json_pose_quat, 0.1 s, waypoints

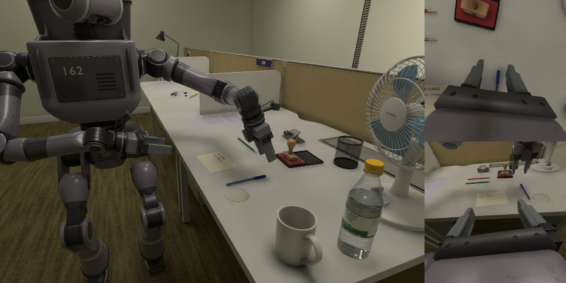R 351 209 103, 0 97 -24, 99 3 12, 94. L 482 524 79, 3 40 -91, 100 -6 1, 50. Camera 1138 94 436, -87 31 -38, 34 94 -1
{"right": {"position": [0.351, 0.209, 0.103], "rotation": [0.408, -0.523, -0.590, -0.459], "gripper": 0.094}, "left": {"position": [0.482, 0.524, 0.079], "rotation": [0.140, -0.712, -0.671, -0.153], "gripper": 0.050}}

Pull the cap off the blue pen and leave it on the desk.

{"right": {"rotation": [0.410, -0.521, -0.592, -0.458]}, "left": {"position": [0.498, 0.500, 0.071], "rotation": [0.133, -0.693, -0.694, -0.139]}}
